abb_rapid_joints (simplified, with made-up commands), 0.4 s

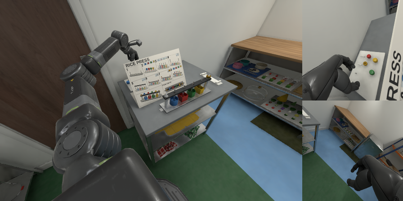R joints 140 71 -104 103 -89 82 -148, 476 -371 321, 0 0 -100, 100 0 0, 12, tips 14 28 125, 15 66 126, 6 43 74, -10 41 66, -22 39 60. L joints 107 84 -86 66 73 -69 20, 452 712 194, 0 0 -100, -79 -61 0, 43, tips 15 -18 124, 23 -76 125, 6 -76 125, -10 -40 66, -21 -39 59. Torso joints 229. Base. Head 50 41. Camera 96 64 520, 42 58 -70, 76 -64 -8
T_ROB_R: MoveAbsJ [140.0,70.7,-104.3,102.6,-89.4,81.9,-148.3], v10, fine, tool0;
T_ROB_R: g_MoveTo 11.6;
T_ROB_R: Set_thumb [14.4,28.0,124.8];
T_ROB_R: Set_index [14.9,65.9,125.6];
T_ROB_R: Set_middle [6.4,43.3,74.3];
T_ROB_R: Set_ring [-9.8,40.6,66.0];
T_ROB_R: Set_little [-21.5,39.3,59.8];
T_ROB_L: MoveAbsJ [106.9,84.5,-86.0,66.2,72.7,-69.3,19.7], v10, fine, tool0;
T_ROB_L: g_MoveTo 43.0;
T_ROB_L: Set_thumb [15.3,-17.8,124.1];
T_ROB_L: Set_index [23.3,-75.9,124.9];
T_ROB_L: Set_middle [6.5,-75.7,125.4];
T_ROB_L: Set_ring [-9.8,-40.3,65.8];
T_ROB_L: Set_little [-21.2,-39.0,59.2];
Set_torso [229.5];
Set_base [0.0,0.0,0.0];
Set_head [50.1,40.8];

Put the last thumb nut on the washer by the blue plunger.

T_ROB_R: MoveAbsJ [140.4,70.9,-104.2,103.3,-89.3,82.4,-147.8], v300, fine, tool0;
T_ROB_R: Set_thumb [14.5,27.9,124.8];
T_ROB_R: Set_index [14.8,65.7,125.6];
T_ROB_R: Set_middle [6.3,43.3,74.1];
T_ROB_R: Set_little [-21.0,39.1,59.1];
T_ROB_L: MoveAbsJ [106.9,84.9,-85.9,66.3,73.0,-69.2,19.4], v80, fine, tool0;
T_ROB_L: g_MoveTo 42.6;
T_ROB_L: Set_thumb [15.4,-17.6,124.1];
T_ROB_L: Set_index [23.3,-76.0,124.9];
T_ROB_L: Set_middle [6.4,-75.5,125.3];
T_ROB_L: Set_ring [-9.9,-40.3,65.4];
T_ROB_L: Set_little [-20.9,-38.8,58.7];
Set_base [-39.1,60.3,-5.2];
Set_head [49.9,40.8];
